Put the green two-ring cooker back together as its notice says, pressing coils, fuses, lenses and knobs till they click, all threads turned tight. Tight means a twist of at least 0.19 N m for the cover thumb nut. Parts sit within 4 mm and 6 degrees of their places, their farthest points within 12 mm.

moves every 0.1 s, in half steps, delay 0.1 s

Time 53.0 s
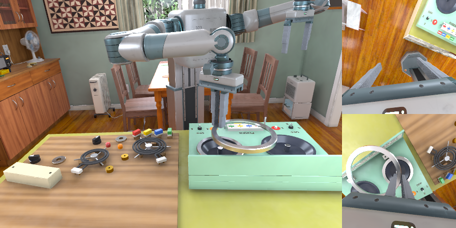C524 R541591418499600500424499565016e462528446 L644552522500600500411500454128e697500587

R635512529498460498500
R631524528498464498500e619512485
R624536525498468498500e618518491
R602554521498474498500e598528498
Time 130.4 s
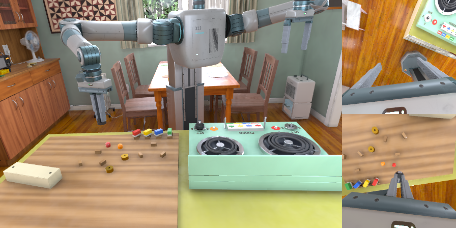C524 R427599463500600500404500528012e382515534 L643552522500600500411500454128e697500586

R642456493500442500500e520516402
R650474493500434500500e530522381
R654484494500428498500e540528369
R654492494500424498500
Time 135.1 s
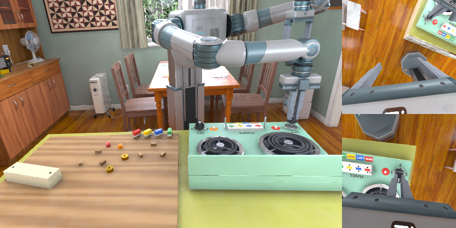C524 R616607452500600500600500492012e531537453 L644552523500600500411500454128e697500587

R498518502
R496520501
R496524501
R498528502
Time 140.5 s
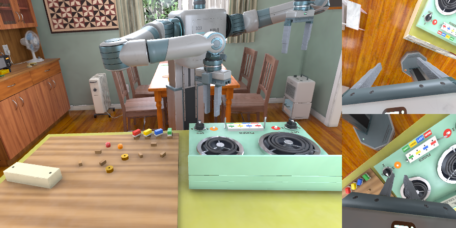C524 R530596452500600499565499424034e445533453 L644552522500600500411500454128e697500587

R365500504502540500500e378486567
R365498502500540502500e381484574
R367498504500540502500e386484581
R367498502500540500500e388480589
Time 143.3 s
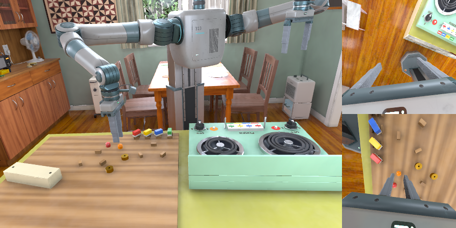C524 R440618451500600500489500401034e388519510 L643552522500600500411500454128e697500587

R502498502
hold
hold
R499516504
R499534504
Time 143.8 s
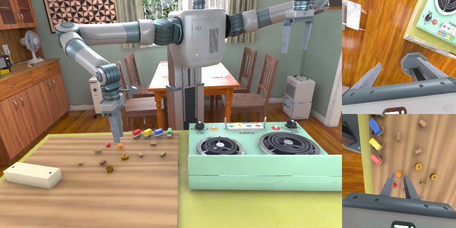C524 R441619451500600500489500401034e388519510 L643552522500600500411500454128e697500587

R499538504
R502530502
R502522502
R502520502
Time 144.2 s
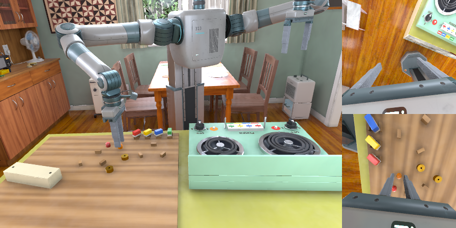C524 R441625451500600500489500401034e389520508 L643552522500600500411500454128e697500587

hold
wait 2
R500498502
hold
R500498502500500500466
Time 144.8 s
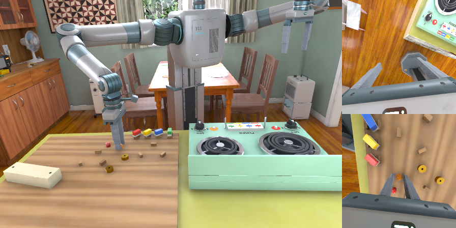C524 R440627451500600500489500401034e389521507 L643552522500600500411500454128e697500587

hold
hold
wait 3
R502486502
R504472503
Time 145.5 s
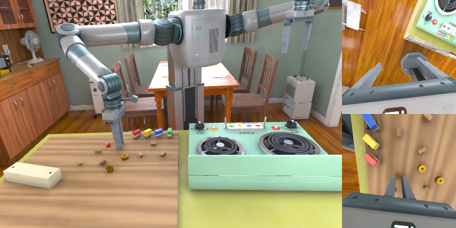C524 R440627451500600500489500401018e389521507 L643552522500600500411500454128e697500587

R508446503e493498515
R513426504e490502519
R526414505e496502511
R542412506
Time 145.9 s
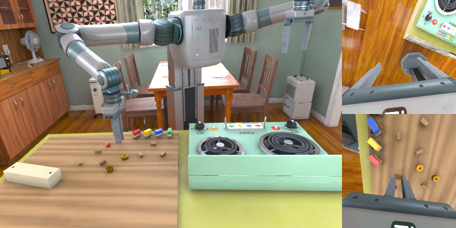C524 R442617451500600500489500401018e388520511 L643551522500600500411500454128e697500587

R562420507500502500500
R580428507500504500500
R594440507500504500500
R602452509502504500500
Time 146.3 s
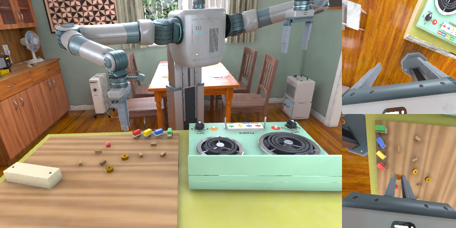C524 R453604452500600499487499401018e390521505 L643552522500600500411500454128e697500587

R612466510502506500500
R620474512500508500500
R626484511500508498500
R628490511500508498500
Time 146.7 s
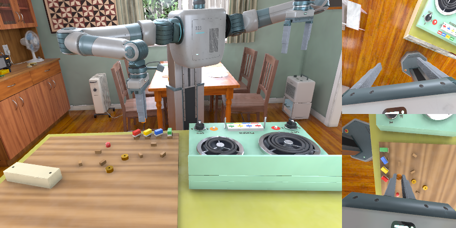C524 R473598453499600500484500401018e399525490 L643552522500600500411500454128e697500587

R630494512500508498500
R630496512500508500500e595520393
R630498512498506500500e606522398
R630500512498506500500e611516403
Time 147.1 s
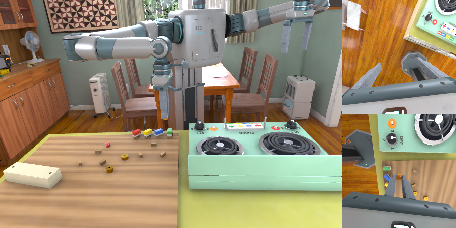C524 R496597455500600500479500402018e415529471 L643552522500600500411500454128e697500587

R630502512500506500500e616522410
R628506511500508498500e623520419
R626512511
R622520510498506498500
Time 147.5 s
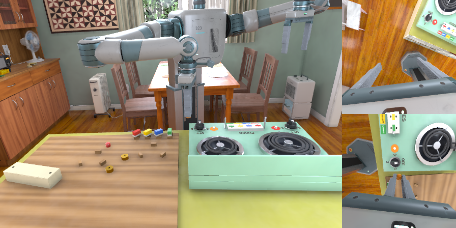C524 R518598457499600500475500403018e437532457 L644552522500600500411500454128e697500587

R608530512
R588538510500504500500
R558540507
R532534504
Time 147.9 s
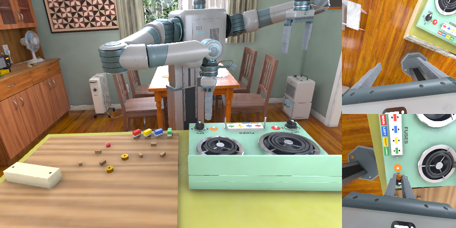C524 R537604459499600500472500404018e454538450 L644552522500600500411500454128e697500587

R512520502
hold
hold
hold
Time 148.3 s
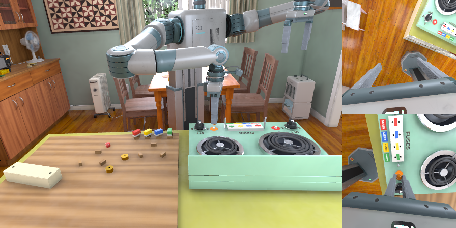C524 R539608459499600500472500404018e455540450 L644552523500600500411500454128e697500587

hold
hold
R498498502
R496498501
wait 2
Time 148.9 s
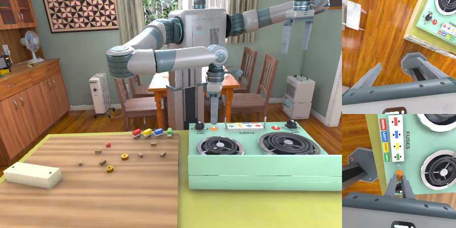C524 R539608459499600500472500404018e455540450 L644552522500600500411500454128e697500587

hold
R500510502
R500518502
R497524504
R498520502
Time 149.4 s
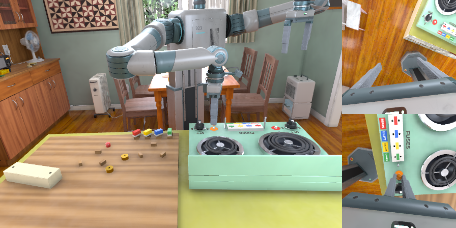C524 R539610459499600500472500404018e455541450 L644552522500600500411500454128e697500587

R498518502
R500516502
R500520502
R500522502
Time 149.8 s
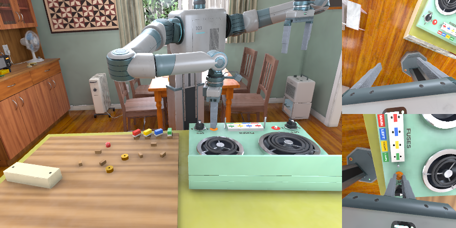C524 R539613459499600500472500404018e455543450 L644552522500600500411500454128e697500587

R498522502
hold
hold
hold
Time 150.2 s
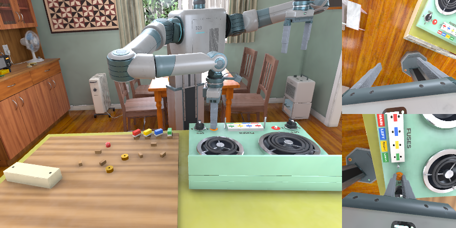C524 R539614459500600500472499404019e455543450 L644552523500600500411500454128e697500587

R498518502500500500500
hold
hold
R497528504
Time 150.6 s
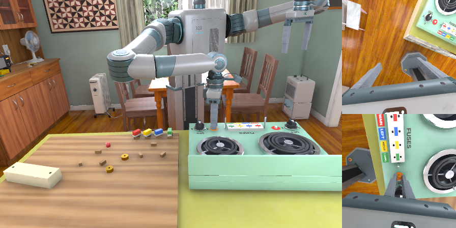C524 R539614459500600499472499404018e455543450 L644552523500600500411500454128e697500587

R497538504
R497538504
hold
hold
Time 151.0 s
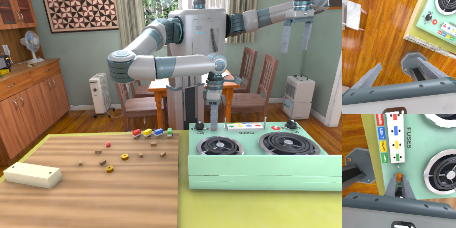C524 R539616459500600500472500404018e455544451 L644552523500600500411500454128e697500587

R495500503500500500515
R495478503e503482496
R497472504
hold
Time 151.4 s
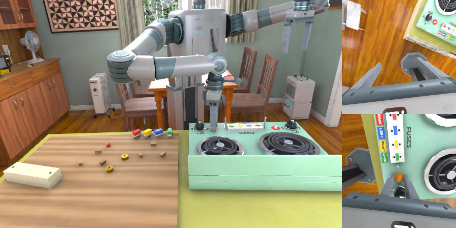C524 R539615458500600501472501404033e455542450 L644552522500600500411500454128e697500587

hold
hold
hold
hold
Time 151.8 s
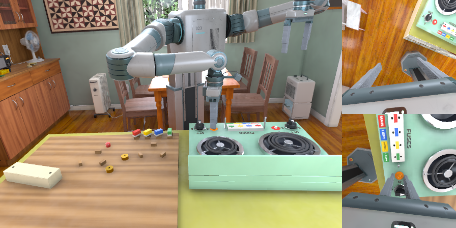C524 R539612459500600500472500404033e455541450 L644551523500600500411500454128e697500587

hold
hold
hold
R498498502500500500467
hold
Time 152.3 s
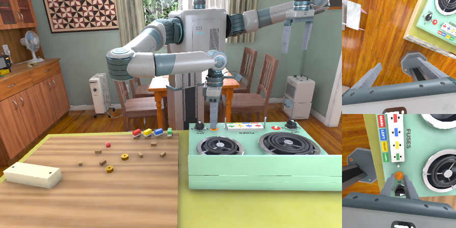C524 R539612459500600500472500404033e455541450 L644552523500600500411500454128e697500587

hold
R500498502
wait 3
R500510502
R500522502
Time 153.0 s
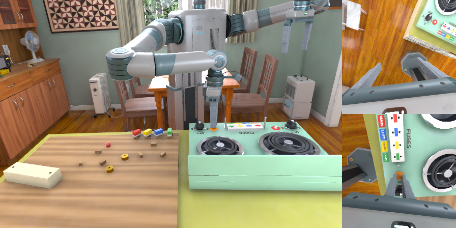C524 R539612459500600500472500404018e455542450 L644552522500600500411500454128e697500587

R498532502
R498542502
R498544502
hold
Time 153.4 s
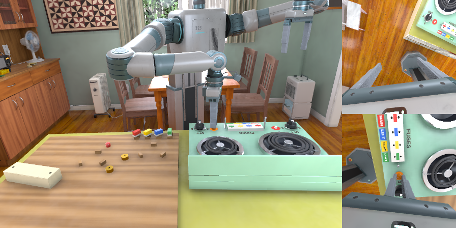C524 R539613459500600499472499404018e455542450 L643551523500600500411500454128e697500587

hold
hold
hold
R499520504502500500516
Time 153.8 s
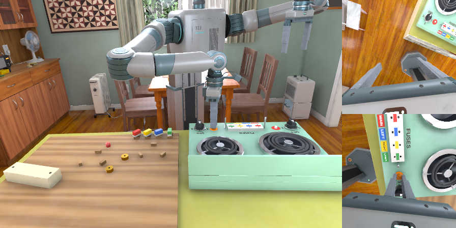C524 R539615459500600499472499404020e455543450 L644552523500600500411500454128e697500586

R497486504
R499474508
R499472506
R497474506
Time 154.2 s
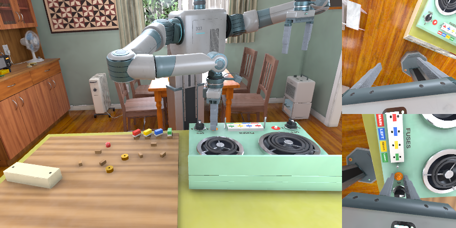C524 R539613459500600500472500404034e455542450 L644552522500600500411500454128e697500587

R493470503
R474458499
R451450499
R419450499
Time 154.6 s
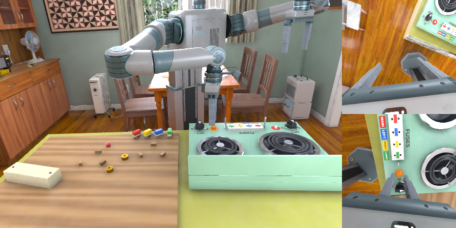C524 R535606459500600500472500404034e451539451 L644552522500600500411500454128e697500587

R392456501
R372468501
R366480500e373470572
R364488499500502500500e377470583
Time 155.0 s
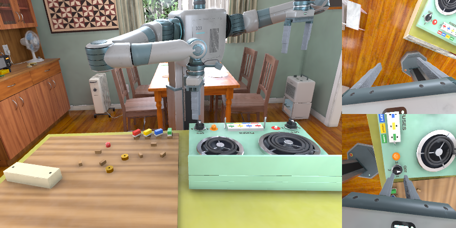C524 R515600458500600500472500404034e430533461 L643551523500600500411500454128e697500587

R366492498
R366496500
R364498499
R364498499502502502500
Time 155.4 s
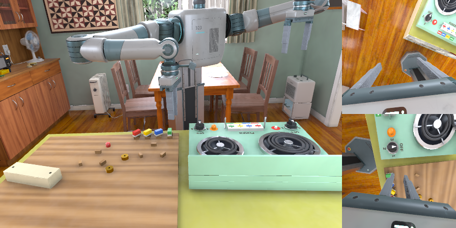C524 R491599457501600499471500404034e408528478 L644552522500600500411500454128e697500587

R364498499
R366498500
R366500500
R366502500e442474607
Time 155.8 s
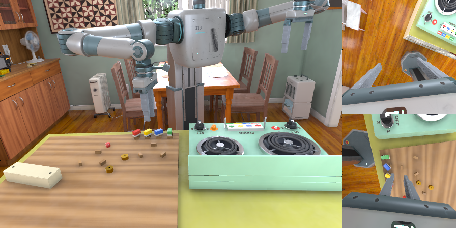C524 R467599456500600500470500405034e394522498 L643551522500600500411500454128e697500587

R365506502500502500500e450478607
R370512500e460480598
R374520499e471484582
R384534499
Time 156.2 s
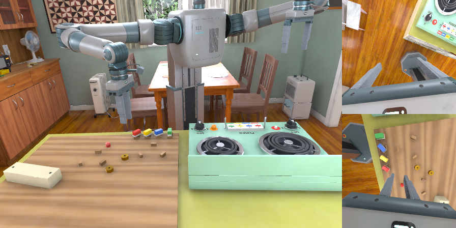C524 R444601456501600501469501405034e386518516 L643551522500600500411500454128e697500587

R398546500
R418562501
R439570501
R463564501
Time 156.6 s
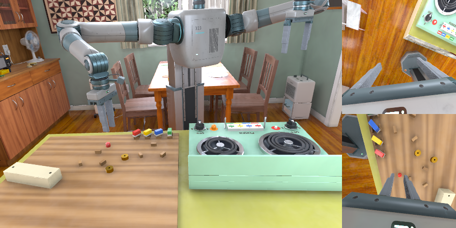C524 R429612455501600501469501405034e384516522 L643551522500600500411500454128e697500587

R481548503
R493526503
hold
hold
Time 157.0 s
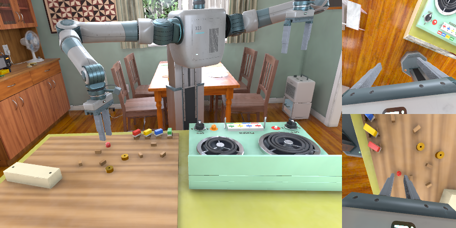C524 R426618455500600500469501405034e384516521 L643552522500600500411500454128e697500587

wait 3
R502498502
R504498503
hold
R504496503
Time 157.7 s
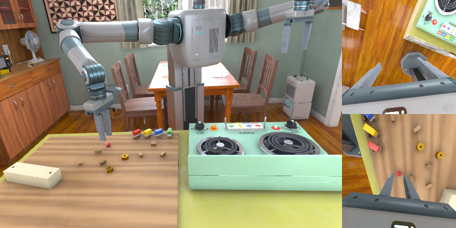C524 R426618455500600500469500405034e384517521 L643552522500600500411500454128e697500587

hold
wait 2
R502516502
R502534502
R500538502
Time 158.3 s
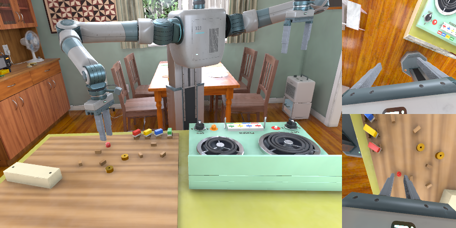C524 R427620455500600500469500405034e385517520 L643552522500600500411500454128e697500587

R500532502
R499524504
R501520504
hold
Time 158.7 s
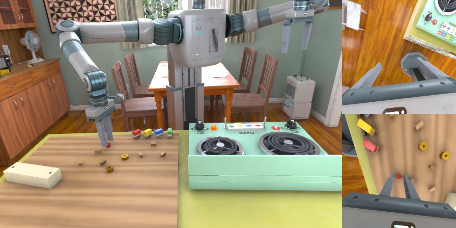C524 R427626455500600501469501405034e385517518 L643552522500600500411500454128e697500587

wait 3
R500498502500500500466
hold
hold
R502498502
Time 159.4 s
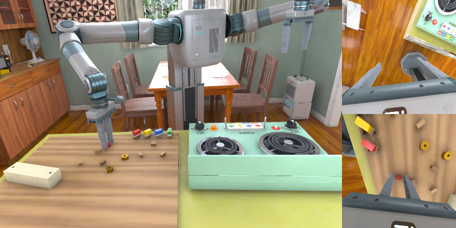C524 R427627455500600500469500405034e386518517 L643552522500600500411500454128e697500587

hold
hold
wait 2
R502486502
R502470502e496504513
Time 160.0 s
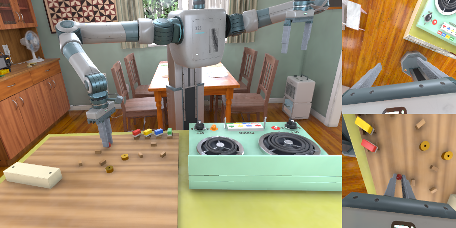C524 R427627455500600500469501405019e386518517 L643552522500600500411500454128e697500587

R508440501
R516414503
R534394502500502500500
R555390502
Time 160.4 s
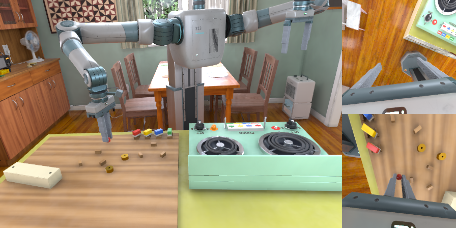C524 R428616455500600500469500405019e384517522 L643551522500600500411500454128e697500587

R579400502500502500500
R598414500500502500500
R616434501500502500500
R624452500500504500500
